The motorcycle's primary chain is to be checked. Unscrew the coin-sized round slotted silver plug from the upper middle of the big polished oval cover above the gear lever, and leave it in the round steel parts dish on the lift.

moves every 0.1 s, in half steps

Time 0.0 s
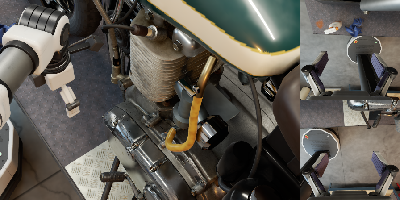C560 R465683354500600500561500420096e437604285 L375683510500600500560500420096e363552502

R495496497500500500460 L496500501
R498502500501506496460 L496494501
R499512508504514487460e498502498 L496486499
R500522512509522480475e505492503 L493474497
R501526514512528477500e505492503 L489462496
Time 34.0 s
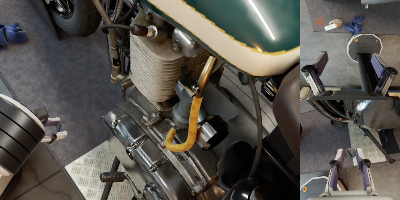C560 R456734359558568545552512415029e457631309 L371682508500600500560500420096e347554490

R481506520499500504500
R488502512501500504500
hold
hold
R498498500
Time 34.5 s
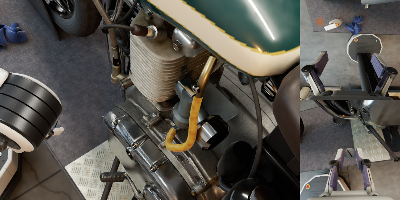C560 R454736362556569545552514416029e461632316 L371682507500600500560500420096e347554490

R498502500e503504508 L496504501
R498512500e503512506 L498512502e502516502
R498524500e501524504 L498524500e502528500
R498534500e501536504 L498536500e502538500
R498544500e504546513 L496546501e505546503
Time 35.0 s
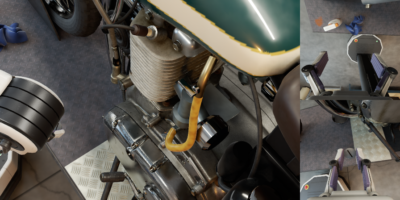C560 R454741362556569545552514416029e461637318 L371687507500600500561500420096e348559491

R498550500e508552523 L496552501e507552505
R496550501e508550521 L496550501e507550505
R496544501e504546511 L498546500e504548501
R498540498e501542504 L498542500e502544500
R498538498e500540500 L496540501e502544500
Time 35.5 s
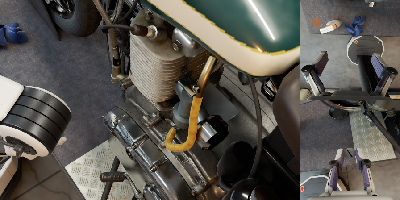C560 R454753362556569545552514416029e462650321 L371699508500600500560500420096e349571492

R498536500e500538498 L496536501e500542498
R498538500e500540502 L498538500e500542500
R498538500e500540502 L498540500e502542500
R498540500e501542504 L498542500e502544502
R498542500e501542504 L498542500e502544500
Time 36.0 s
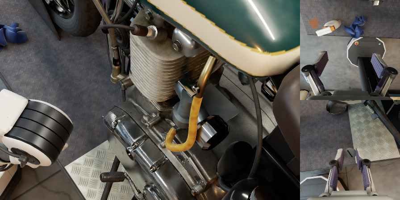C560 R454764362556569545552514416029e462660321 L371710508500600500560500420096e348582491

R498542500e500542502 L496542501e502544500
R498538500e499540496 L496540501e500544500
R498538500e500540498 L498540500e500544500
R498540500e500542502 L498542500e502544500
R498542500e501542504 L498542500e502546500
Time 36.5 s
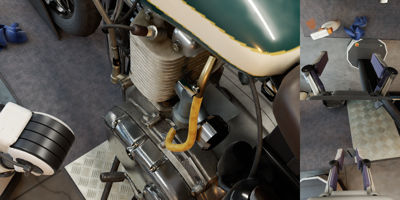C560 R454775362556569545552514416029e462671320 L371721508500600500560500420096e348593491

R498538500e499540496 L498540500e500544500
R498532500e492534481 L496532501e495538495
R498520500e492522479 L496522501e495528495
Re496510489
hold
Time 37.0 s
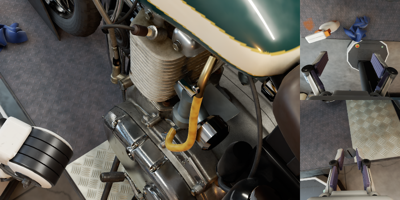C560 R454782362556569545552513415029e461679316 L370728508500600500560500420096e347600490

L498500500
hold
hold
R507508529496502503500
R513516559492506503500
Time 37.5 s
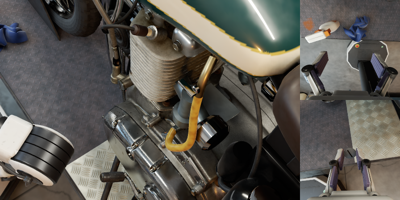C560 R454782363556570545551514415029e463679322 L370728507500600500560500420096e347600490

R507524574489514496500
R495530574490520488500
R482532580492520479500
R472526590497516472500
R470516601502512467500
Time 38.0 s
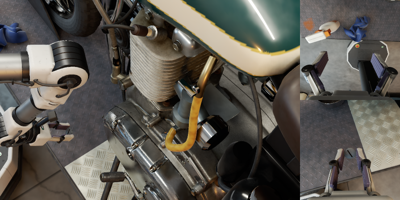C560 R453790384568565532540503409029e462694385 L371728508500600500560500420096e347600490

R473510607506510466500
R489504608509510470500
R513500603508514474500
R538498597504518479500
R560498587501520486500
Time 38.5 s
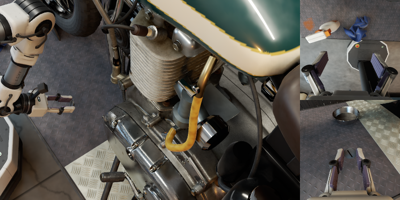C560 R454791410586544526530499405029e435699422 L370728508500600500560500420096e347600490

R575496576501518492500
R583496566499514496500
R588496561500512500500
R592496559500510502500
R593496554501508504500
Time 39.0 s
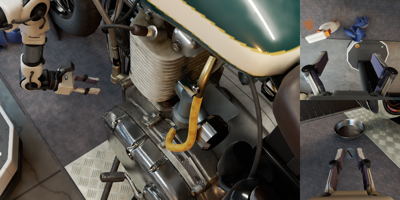C560 R476791428590541515517498401029e434691426 L370728508500600500560500420096e347600490

R595498552501506506500
R591502544503506508500
R581506532503504508500
R567510520503504508500
R553510511503504508500
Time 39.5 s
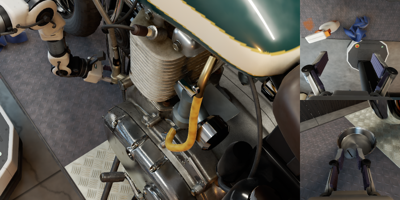C560 R497793439589545511511501401029e439691421 L370728508500600500560500420096e347600490

R535508504503504506500
R516504499500502502500
hold
hold
R500498498
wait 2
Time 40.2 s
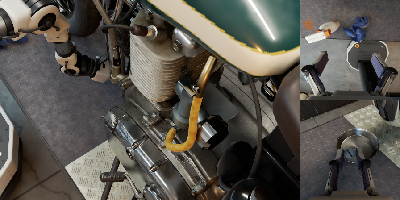C560 R502794440588547509510502400029e440692420 L370728508500600500560500420096e347600490

R500498498
hold
R500498498
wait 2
R514504499500504502500
R531514501503508506500
R548526495504514511500
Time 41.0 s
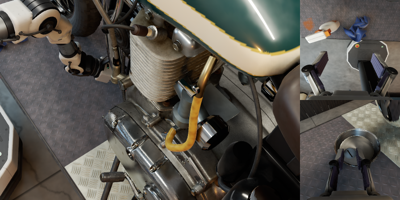C560 R506796440587549506505503400029e441694418 L370728508500600500560500420096e347600490

R561534489503522516500
R558540483502528520500
R545540482500528522500
R528532485500522520500
R511522492499514518500
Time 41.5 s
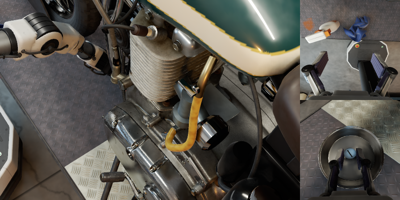C560 R518806436577563489483502401029e442707412 L370728508500600500560500420096e347600490

R501514496499508514500
R498508498498504511500
hold
hold
hold
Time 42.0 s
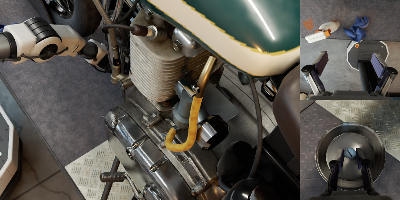C560 R519808436572568486481500402029e441710411 L370728508500600500560500420096e347600490

R497500496500500500513
hold
hold
R498496498
R496488499501498494500
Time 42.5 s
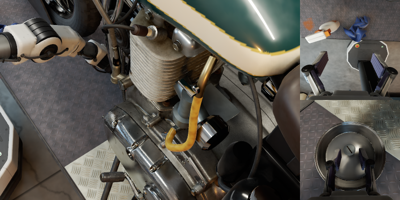C560 R519808436572567486481500402042e441711411 L370728508500600500560500420096e347600490

R494476501503492485500
R483464507504482479500
R464456513504474475500
R442450517502470475500
R421448514498470478500
